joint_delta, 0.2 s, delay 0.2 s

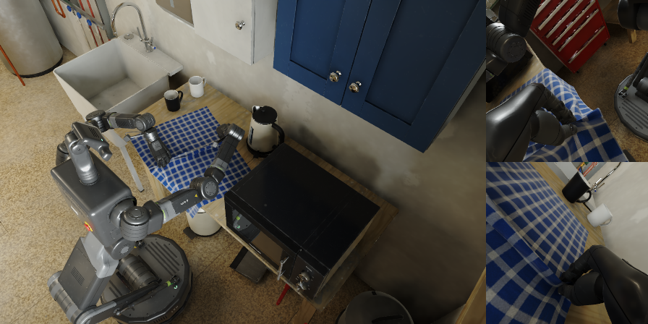R joints 73 4 -38 41 71 -71 -62, 671 -20 878, 16 9 -98, 21 97 12, 0, tips 14 39 125, 22 49 125, 6 50 126, -13 47 121, -27 49 109. L joints 65 42 -57 122 95 -78 -29, 334 67 914, 0 0 -100, 21 98 0, 0, tips 15 -36 125, 21 -50 125, 6 -49 126, -13 -47 121, -28 -49 109. Torso joints 245. Camera -132 -910 2261, 44 42 -80, 68 -73 0

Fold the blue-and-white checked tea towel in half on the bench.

R498518474586454499554500t503520492i498488495m499494497r500500500l499500500 L500500500501500500501500t504459479i497522489m499512493r500499500l500500500
